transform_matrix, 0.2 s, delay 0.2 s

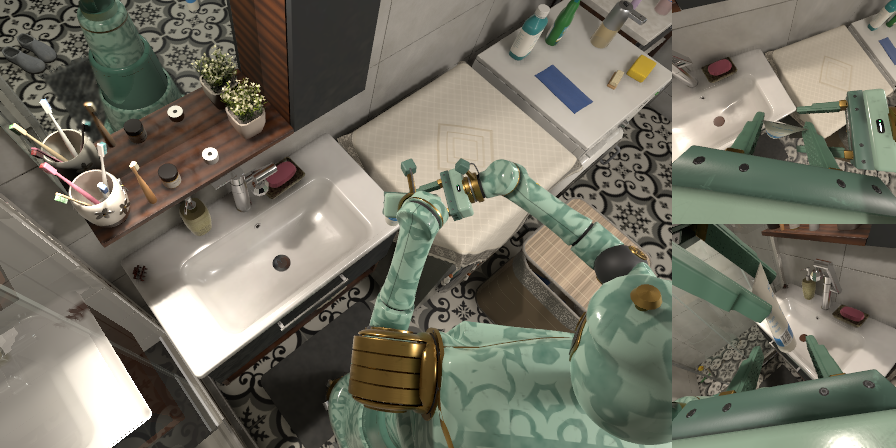R 441 110 1205, -19 84 -51, 98 21 -1, 60. L 424 155 1266, 62 3 -79, 7 -100 2, 54. Camera -90 317 2157, 43 -2 -90, 10 -99 7
right matrix: -0.095 0.978 -0.187 0.441 0.498 0.209 0.842 0.110 0.862 -0.013 -0.506 1.205; gripper: 0.060
left matrix: 0.784 0.070 0.617 0.424 0.067 -0.997 0.028 0.155 0.618 0.020 -0.786 1.266; gripper: 0.054

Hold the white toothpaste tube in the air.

right matrix: -0.094 0.978 -0.186 0.442 0.498 0.208 0.842 0.111 0.862 -0.013 -0.507 1.204
left matrix: 0.784 0.070 0.617 0.426 0.068 -0.997 0.027 0.156 0.617 0.021 -0.786 1.264; gripper: 0.046
